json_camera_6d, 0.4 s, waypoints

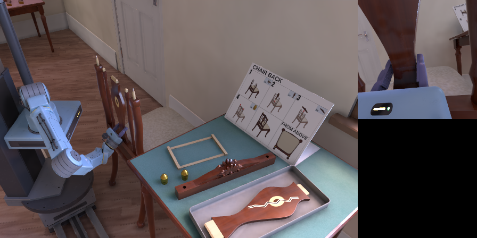R -286 51 1559, 66 -75 3, 60 50 -63, 48. Base. Camera 1645, 0 -78 -62
{"arm": {"position": [-0.286, 0.051, 1.559], "rotation": [-0.454, -0.431, -0.780, 0.598, 0.502, -0.626], "gripper": 0.048}, "base": [0.000, 0.000, 0.000]}

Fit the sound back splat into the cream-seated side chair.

{"arm": {"position": [-0.283, 0.055, 1.553], "rotation": [-0.454, -0.421, -0.785, 0.602, 0.505, -0.619], "gripper": 0.072}, "base": [0.000, 0.000, 0.000]}
